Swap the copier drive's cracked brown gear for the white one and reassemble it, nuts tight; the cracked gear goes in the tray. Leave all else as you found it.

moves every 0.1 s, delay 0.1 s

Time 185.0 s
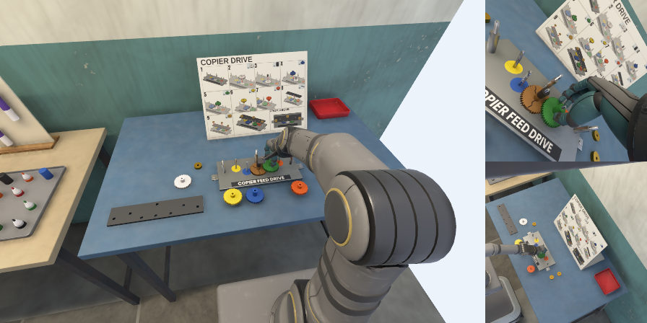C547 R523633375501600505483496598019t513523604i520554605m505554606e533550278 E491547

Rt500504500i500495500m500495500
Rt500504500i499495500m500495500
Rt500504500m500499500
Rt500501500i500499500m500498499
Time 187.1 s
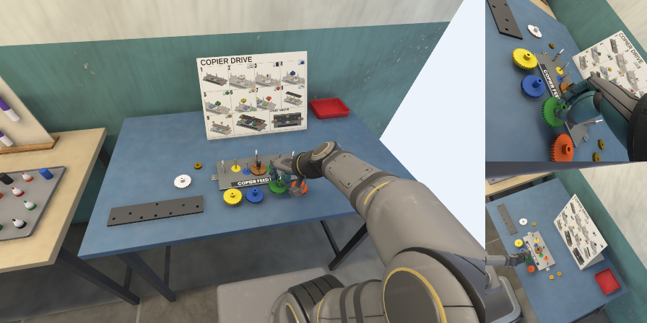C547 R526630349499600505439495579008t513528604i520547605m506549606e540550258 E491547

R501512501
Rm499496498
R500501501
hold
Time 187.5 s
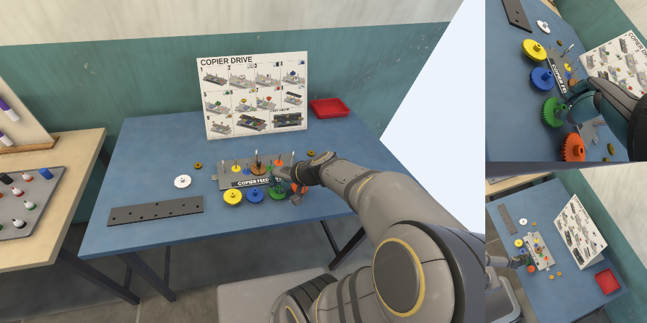C547 R526636349499600506436495577008t513528604i520548605m505549605e540550262 E491547

hold
hold
R500500501500502500500t500505499i500499500m500497499
R500500501500504500500t500502500m500499500
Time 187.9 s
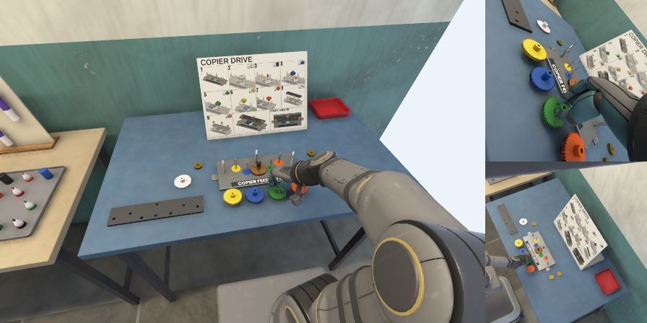C547 R526636349500600506436495577008t513528604i520548605m505549605e540550262 E491547

Rt500499500i500501500m500501500
Rt500499500i500501500m500501500
R500500500t500498500i500502500m500502500
R500497500t500498500i500503500m500503500
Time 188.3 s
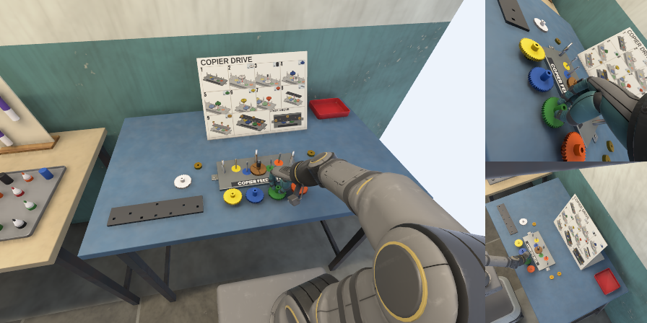C547 R526636349500600506439495579011t513526604i520549605m505550606e540550262 E491547

R500487501t500494500i500507500m500507500
R499477504t500490500i500512500m500511500
R491470517t500493500
R483470531
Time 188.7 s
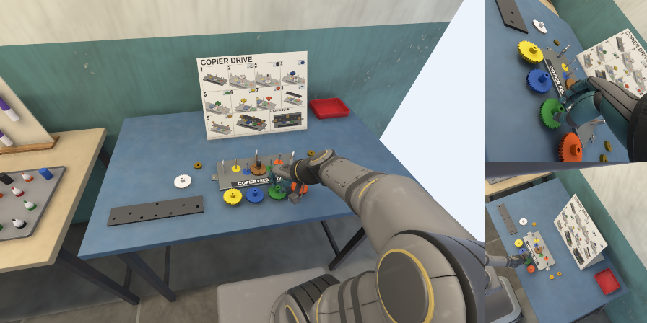C547 R526633350500600506439495579023t513521605i520556605m505556606e540550260 E491547

R478479540
R478489540500504501500t500499500
R483496531500516500500
R487499522500529500500
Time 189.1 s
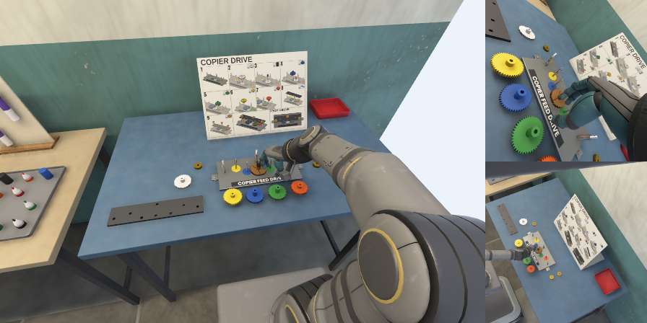C547 R520625360500600505439496579032t513517604i520562605m505562606e537549267 E491547

R491499515500537500500
R493499511501539501500
R494499510501539501500
R495499510501539501500
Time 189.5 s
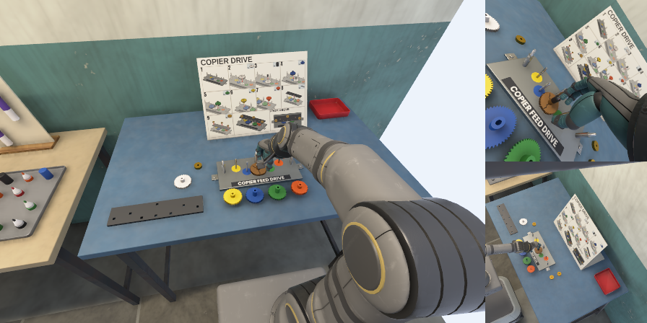C547 R517625366502600504471497596033t513517604i520562605m505562606e535549268 E491547

R495500510501540500500
R495500511501542500500
R495499512502543500500
R495498514502544500500
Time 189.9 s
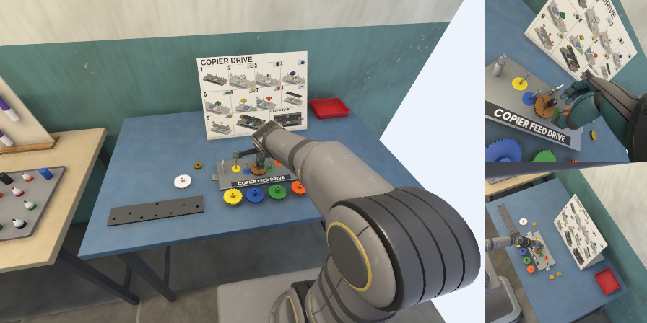C547 R515626369503600503514497599033t513517604i520562605m505562606e532549272 E491547

R495498513502538500500
R496499509501525500500
hold
hold
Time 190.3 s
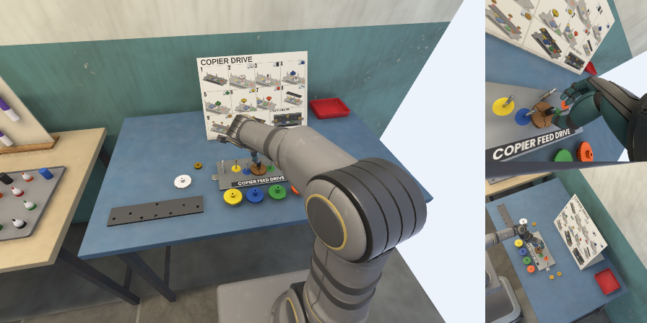C547 R513625373505600503555495583033t513517604i520562605m505562606e529551281 E491547

R501500500500501500500
R501500500
hold
Rt500502500i500498500m501498500
R501506500t500505500i500495500m501494500
R501514500t500505500
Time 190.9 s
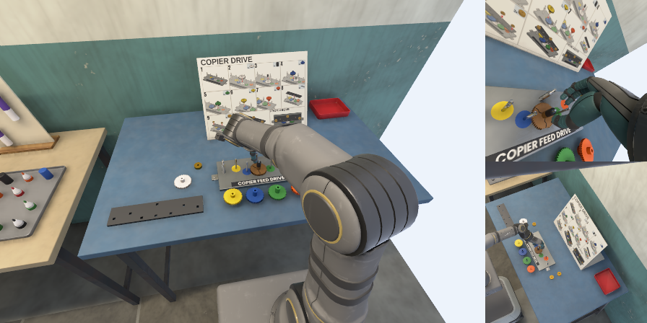C547 R513625373505600503558495581032t513517604i520562605m505562606e529551282 E491547

R500520500499500501500t500505500i500495500m500494500
R500521501t500504500i500495500m500494500
R500516501t500504500i500495500m500494500
R501510501500500500500t500504500i500495500m500494499
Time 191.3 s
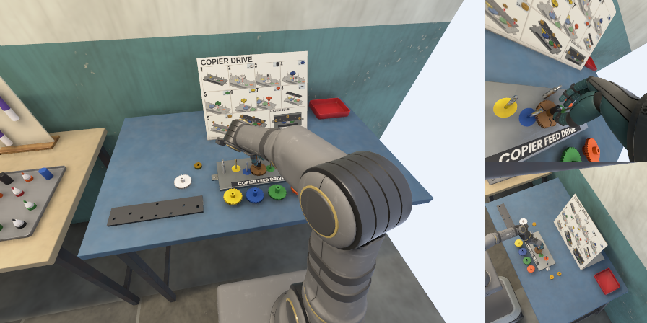C547 R513630373504600502558496581020t513523604i520556605m506554606e528552284 E491547

Rt500504500i500495500m500495499
Rt500504500i500495500m500499500
Rt500504500i500496500
Rt500501499i499499499m500499499
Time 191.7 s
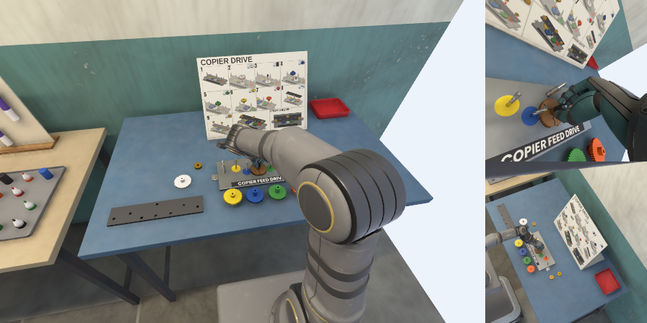C547 R513633373504600502558496581010t513527605i520550606m506550605e528552286 E491547

Rt500505498i499497498m499496498
Rt500507498m499495498
R500492500i499496499
R500482500m500497499
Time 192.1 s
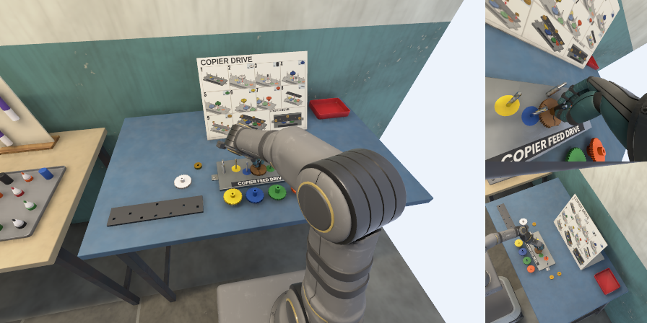C547 R513633373504600502558496581008t513528604i520549605m505548605e528552286 E491547

R501471500
R503465499t500506498
R518468493
R536475486
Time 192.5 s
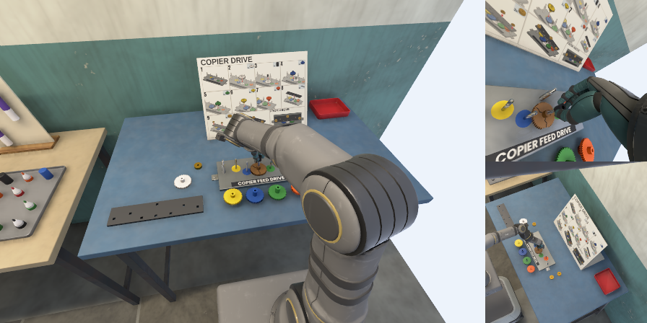C547 R513624373504600502558496581008t513528604i520549605m505548605e529551282 E491547

R554486479
R562494476t500507498i499496499m500496499
R566501474t500508497i499495498m500495498
R567504474t500509497
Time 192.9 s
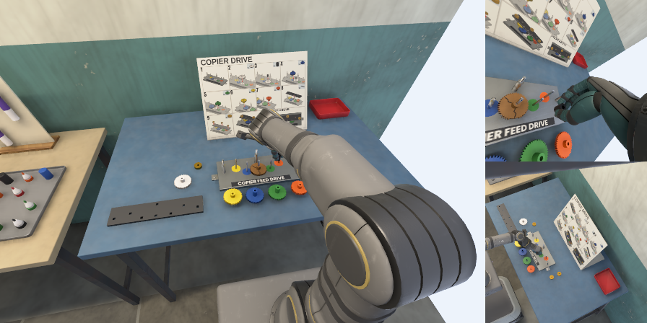C547 R530619366504600502558496582008t513528604i520549605m505548605e532549271 E491547

R567507473
R566510474
R559521476
R550535480
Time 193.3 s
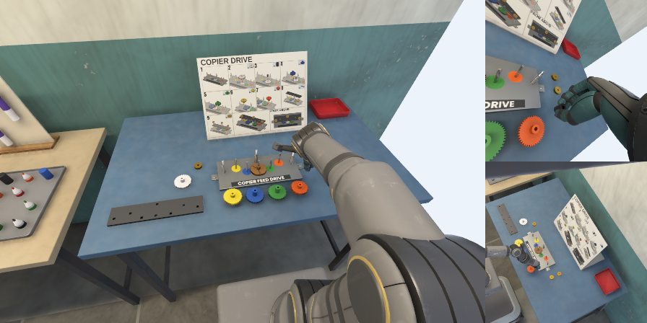C547 R552622358504600502558496582007t513528604i520548605m505548605e533550260 E491547

R533546487
R518549494
R506541499
R501529500
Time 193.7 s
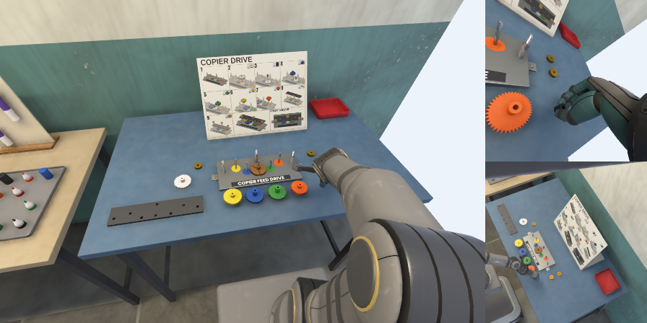C547 R562636353504600502558496581007t513528604i520548605m505548605e534549262 E491547

R500516500
hold
hold
R500500501
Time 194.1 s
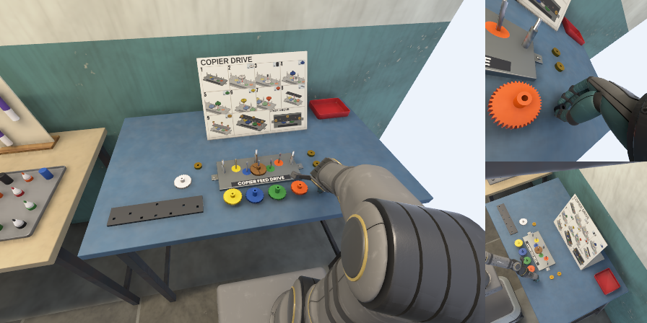C547 R562642353504600502558496581007t513528604i520548605m505548605e534549267 E491547

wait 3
Rt499508498i500497499m500497498
Rt500503499i500499499m500499499
Rt500499500i500501500m500501500
hold
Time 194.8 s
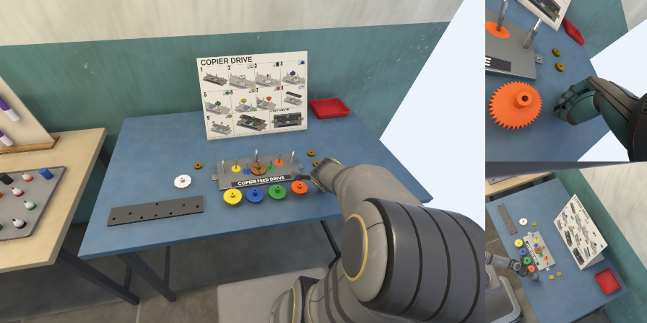C547 R562641353504600502558496581008t513528604i520549605m505548605e534549267 E491547

Rt500498500i500502500m500502500
Rt500498500i500502500m500502500
Rt500495500i500505500m500505500
Rt500490500i500511500m500512500
Rt500492500
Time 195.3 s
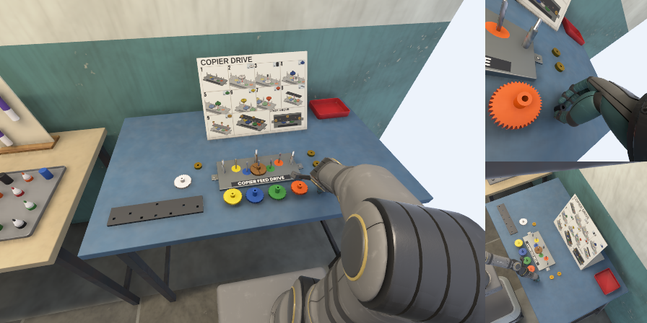C547 R562642353504600502558496581013t513526604i520551605m505551605e534549267 E491547

hold
hold
hold
R500499501
R500491501
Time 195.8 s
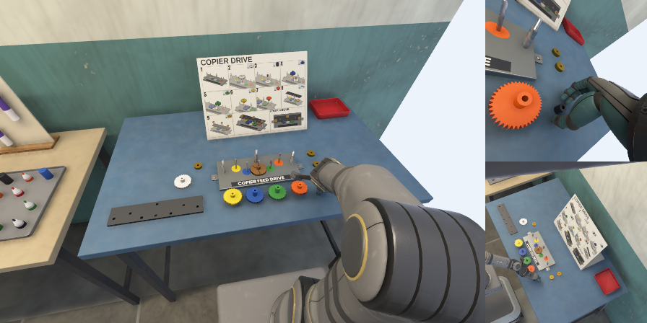C547 R562642353504600502558496581032t513517604i520562605m505562605e534549267 E491547

R499479501
R493464503
R484454506
R468456513
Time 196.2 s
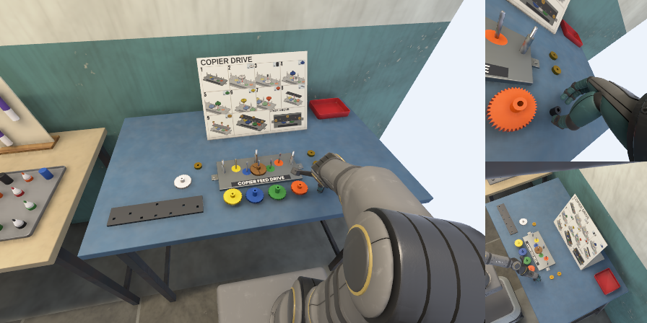C547 R562636353505600502558495581033t513517604i520562605m505562605e533549264 E491547

R454465519
R444480523
R439490526
R437497526
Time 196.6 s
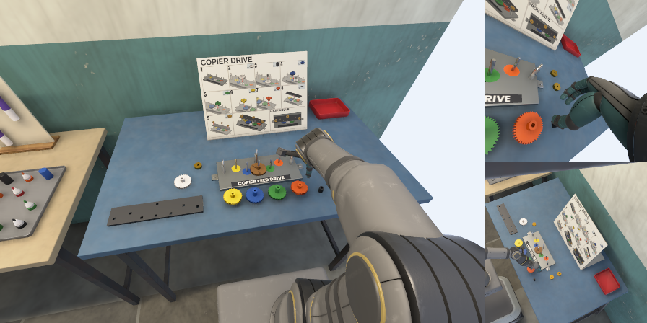C547 R549624358505600502558496581033t513517604i520562605m505562605e533549261 E491547

R436499527
R437501526
R439502525
R449505521
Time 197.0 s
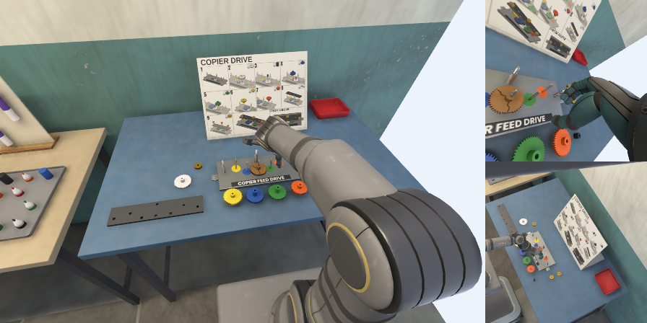C547 R528623367505600502558496581033t513517604i520562605m505562605e531549272 E491547

R461507516
R477507510
hold
hold
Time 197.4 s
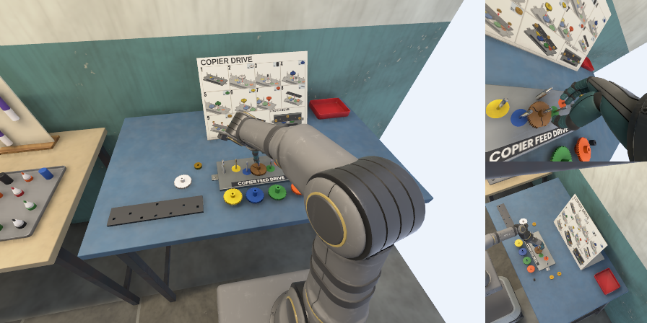C547 R514625373505600502558496581033t513517604i520562605m505562605e529551282 E491547

hold
hold
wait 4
R501512501t500504500i500497500m500496500
R501525501t500505500
